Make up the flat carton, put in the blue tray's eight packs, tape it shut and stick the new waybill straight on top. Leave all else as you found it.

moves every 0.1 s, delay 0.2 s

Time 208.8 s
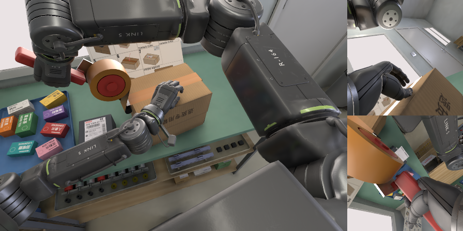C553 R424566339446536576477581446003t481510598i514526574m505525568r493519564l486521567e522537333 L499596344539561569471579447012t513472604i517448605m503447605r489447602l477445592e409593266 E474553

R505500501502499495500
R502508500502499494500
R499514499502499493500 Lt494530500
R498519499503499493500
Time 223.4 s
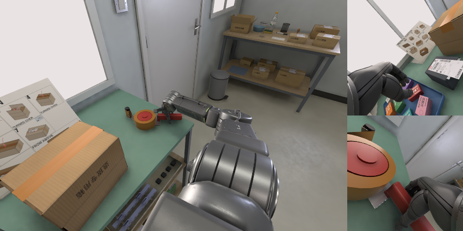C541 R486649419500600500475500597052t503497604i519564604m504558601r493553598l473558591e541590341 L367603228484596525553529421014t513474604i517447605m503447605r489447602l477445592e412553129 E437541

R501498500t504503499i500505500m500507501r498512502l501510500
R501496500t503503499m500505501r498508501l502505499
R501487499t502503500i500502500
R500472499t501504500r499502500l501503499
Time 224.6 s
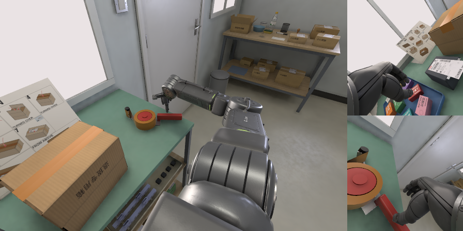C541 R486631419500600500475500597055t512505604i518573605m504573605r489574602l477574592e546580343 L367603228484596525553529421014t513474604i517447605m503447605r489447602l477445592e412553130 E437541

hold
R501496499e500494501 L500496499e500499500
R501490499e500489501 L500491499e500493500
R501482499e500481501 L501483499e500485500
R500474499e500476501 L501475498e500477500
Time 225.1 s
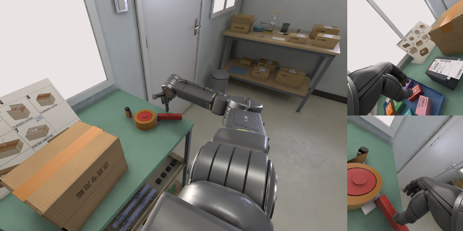C541 R486630419500600500475500597055t512505604i518573605m504573605r489574602l477574592e546580343 L367602228484596525553529421014t513474604i517447605m503447605r489447602l477445592e412553129 E437541

R500469499e500473501 L501469499e500474500
R501469499e500473501 L501470499e500474500
R501470499e500474500 L501471499e500474500
R501471499e500474500 L501472499e500474500
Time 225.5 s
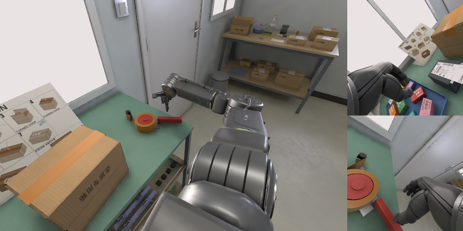C541 R486629419500600500475500597055t512505604i518573605m504573605r489574602l477574592e546578344 L367601228484596525553529421014t513474604i517447605m503447605r489447602l477445592e413553129 E437541

R501473499e499474500 L500473499e500474500
R501472499e499473500 L500473499e499473501
R501472499e499472500 L501473499e499471501
R501471498e499471500 L501472499e499470501
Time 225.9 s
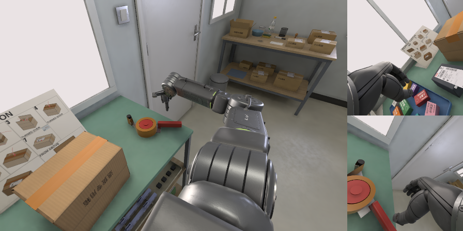C541 R486629419500600500475500597055t512505604i518573605m504573605r489574602l477574592e546579344 L367601228484596525553529421014t513474604i517447605m503447605r489447602l477445592e413554129 E437541

R501470498e500470500 L501470499e500470500
R501469498e500470500 L501469499e500470500
R501469499e499470501 L501469498e500470500
R500469499e499470501 L501470498e500470500
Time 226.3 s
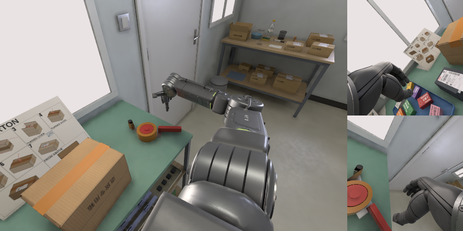C541 R486629419500600500475500597055t512505604i518573605m504573605r489574602l477574592e546580344 L367601228484596525553529421014t513474604i517447605m503447605r489447602l477445592e413554129 E437541

R500470499e499471501 L500471499e500471500
R501472499e499473500 L500473499e499473501
R501476499e498474500 L500477499e499473501
R501483499e499480499 L501483499e499478501
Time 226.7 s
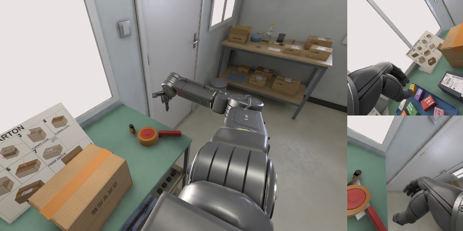C541 R486629419500600500475500597055t512505604i518573605m504573605r489574602l477574592e546579344 L367601228484596525553529421014t513474604i517447605m503447605r489447602l477445592e413554129 E437541

hold
L501496499
hold
hold
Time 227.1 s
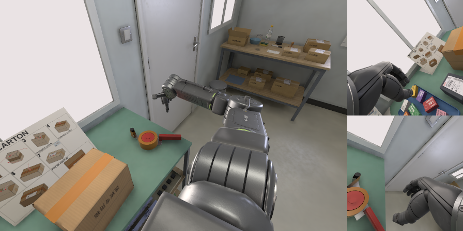C541 R486631419500600500475500597055t512505604i518573605m504573605r489574602l477574592e546579344 L367603228484596524553529421014t513474604i517447605m503447605r489447602l477445592e412554129 E437541

B500498500
B498490499
B496478497
B493465495
B491454493
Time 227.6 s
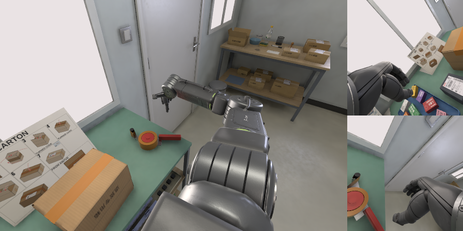C541 R486630420500600500475500597055t512505604i518573605m504573605r489574602l477574592e547579345 L367603228484596525553529421014t513474604i517447605m503447605r489447602l477445592e413553130 E437541

B489446492
B489442492
B489443492
B489447492
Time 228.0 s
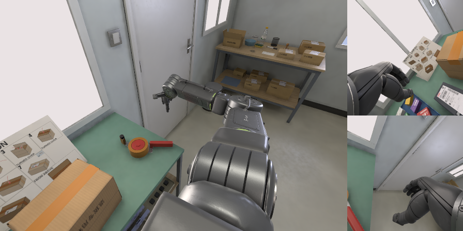C541 R487630420500600500475500597055t512505604i518573605m504573605r489574602l477574592e547579344 L367603228484596525553529421014t513474604i517447605m503447605r489447602l477445592e413553130 E437541

B490454493
B493463495
B496476496
B498489498
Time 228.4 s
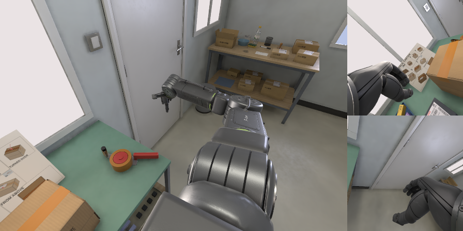C541 R486631419500600500475500597055t512505604i518573605m504573605r489574602l477574592e545579342 L367602227484596524553529421014t513474604i517447605m503447605r489447602l477445592e412553128 E437541

hold
hold
hold
hold
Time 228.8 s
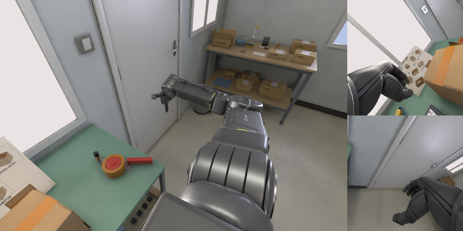C541 R485631418500600500475500597055t512505604i518573605m504573605r489574602l477574592e545579342 L366603227484596524553529421014t513474604i517447605m503447605r489447602l477445592e412553128 E437541

hold
hold
hold
hold
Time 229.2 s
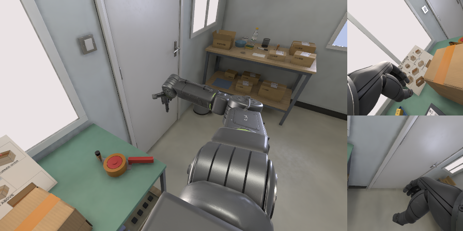C541 R486630419500600500475500597055t512505604i518573605m504573605r489574602l477574592e546579344 L367603228484596525553529421014t513474604i517447605m503447605r489447602l477445592e413553130 E437541

hold
E507502
E527507
E559514
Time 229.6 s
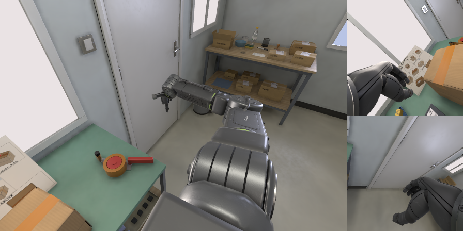C541 R486630419500600500475500597055t512505604i518573605m504573605r489574602l477574592e546579344 L367603228484596525553529421014t513474604i517447605m503447605r489447602l477445592e413553129 E437541

E593523
E623530
E643535
E651537
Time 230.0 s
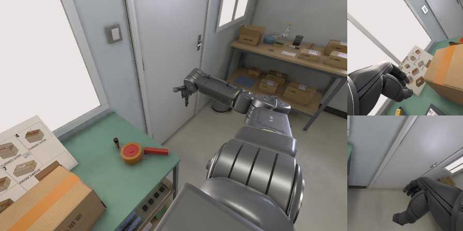C544 R521630418500600500493500600055t512505604i518573605m504573605r489574602l477574592e566578332 L369602252489596527538529412014t513474604i517447605m503447605r489447602l477445592e395552146 E447544

E646536
E628532
E600525
E564516
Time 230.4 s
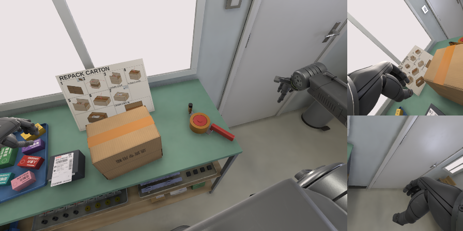C552 R623627372500600500551500586055t512505604i518573605m504573605r489574602l477574592e611575276 L403599321506596529482529406014t513474604i517447605m503447605r489447602l477445592e365550219 E482552

hold
hold
hold
hold
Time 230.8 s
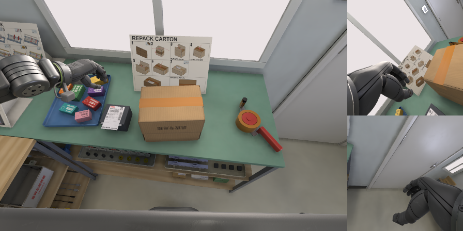C557 R662625321500600500577500564055t512505604i518573605m504573605r489574602l477574592e619574235 L438597348515596525451529418014t513474604i517447605m503447605r489447602l477445592e369548265 E502557

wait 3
Lt507496500i501492502m500497501
Lt528485495i502470500m500486504r499491502l499498500
Lt540470484i504451491m499460502r498470502l496487500
Lt535457471i504448481m500438488r497447491l492471495
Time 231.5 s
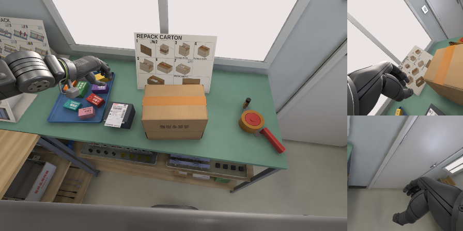C557 R664625319500600500578500563055t512505604i518573605m504573605r489574602l477574592e619574233 L440597349516596525450529419016t516473604i518443606m503446606r489447602l477445592e369548267 E503557

Lt512453463i503463480m500442479r497443479l489460484
Lt496465471m501463479l493469484
Lt490480483i500492493r499482486l497482487
Li500494494m500494494r499494494l501493494
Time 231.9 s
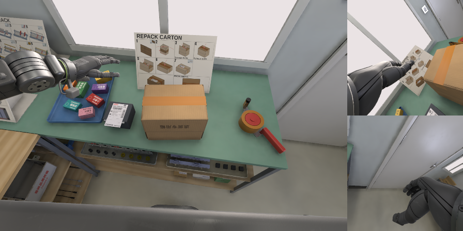C557 R664625319500600500578500563055t512505604i518573605m504573605r489574602l477574592e619574233 L440597349516596525450529419029t557426573i522387589m503381595r486390592l467411584e369548267 E503557

Lt495497499m500497497r500497497l500495495
Rt508505501i500506500m500502500 Lt497499501l500496496
Rt531521498i501516497m500514501r500507500l499503499
Rt546542485i503535487m500535496r498523497l497509496 Lt499500500
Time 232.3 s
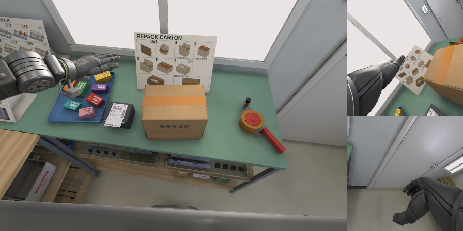C557 R664625319500600500578500563055t513506604i518573605m504573605r489574602l477574592e619574233 L440597349516596525450529419025t548413562i522380582m503371586r485378582l467399573e369548267 E503557

Rt539558470i503536482m500543488r497532492l493520489
Rt508563461i503529481m500539481r497534485l491525483
Rt489547468m500520488r498523487l492521483
Rt488523484i501508492m500509492r499512491l495512489
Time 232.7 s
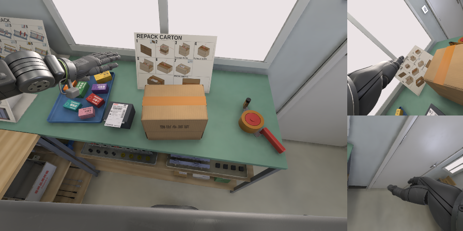C557 R664625319500600500578500563046t563552586i521609592m504611599r487600598l473585587e619574233 L440597349516596525450529419025t546413563i522379582m503371586r485378582l467397571e369548267 E503557

Rt491507496m500505495r499507493
R498500499t495502500r499506494l499503497 L500501499500500499500
R480505503505499506500l500501498 L504516497497497487500
R457513508512498514500r500502498l500500499 L509536495493494472500
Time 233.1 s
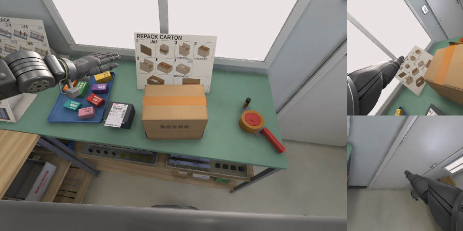C557 R664625319500600500578500563025t550586563i522620582m503627587r486618585l467600575e619574233 L440597349516596525450529419025t546413563i522379582m503371586r485378582l467397571e369548267 E503557

R445516510515497517500l500501498 L511547493491493465500
R446515509515496516500l499503497 L511546492491494466500
R452512507513496514500 L510541491492495470500
R457511507512496512500 L510537492492495472500
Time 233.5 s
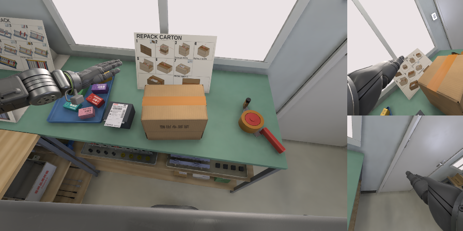C557 R652629322488599511576502564025t547587563i522621581m503629586r485621582l467601573e617579230 L443607348539590520463535414025t546413563i522379581m503371586r485378582l467397571e369551267 E503557

R457511506511495512500 L511538492492495472500
R454511506511493511500 L510540493492494471500
R451511505511492511500 L510543492491493470500
R444511505512489511500 L510548492491492466500e522566483
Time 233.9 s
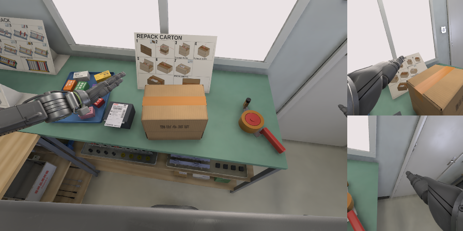C557 R637633325474594523573504568025t547587563i522621581m503629586r485621582l466604571e613586226 L448619346564575515478536409025t546413563i522379581m503371586r485378582l467397571e371564266 E503557

R434511505514486512500e485519488 L513557490489491459500e532572484
R424512505514482513500 L517566489488490454500
R418511505514480514500 L520572488486489450500
R416512504513479515500 L520566488487490455500
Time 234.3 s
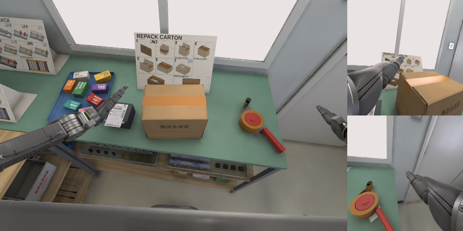C557 R619636328460587531563502577025t547587563i522621581m503629586r485621582l466604571e608593222 L453633344587547514499530405025t546413563i522379581m503371586r485378582l467397571e377583262 E503557

R415512504512479517500 L518553490490492463500
R416513505512479519500 L514535492493494476500
R416514506511481522500 L508519495496496487500
R416517508511483525500
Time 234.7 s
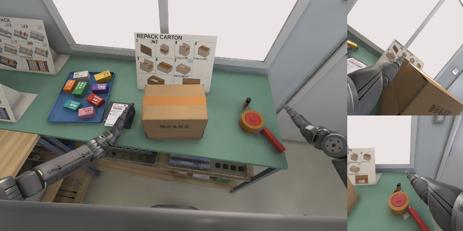C557 R589640330438572530542498591025t547587563i522621581m503629586r485621582l466604571e602600221 L459653340598502520520511403025t546413563i522379581m503371586r485378582l467397571e396607261 E503557

R416520510511486528500
R416522512512489531500 L500500500
R416524513512491534500
R417526515513494537500
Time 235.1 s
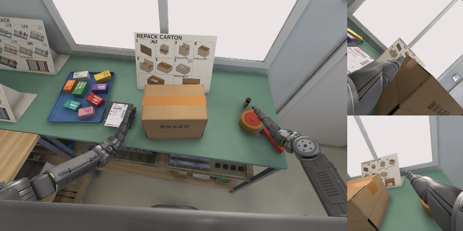C557 R565645333418552525528497596025t547587563i522621581m503629586r485621582l466604571e594608225 L460655340598498522522508403025t546413563i522379581m503371586r485378582l467397571e398609261 E503557

R417528516513496538500
R429523514512498533500
R452514508508499521500
hold
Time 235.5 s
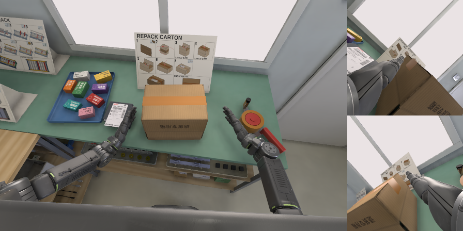C557 R537653338403508524523493597025t547587563i522621581m503629586r485621582l466604571e562624239 L460655340598498522522508403025t546413563i522379581m503371586r485378582l467397571e399609261 E503557

L501499498
hold
R501500499500500500500
hold
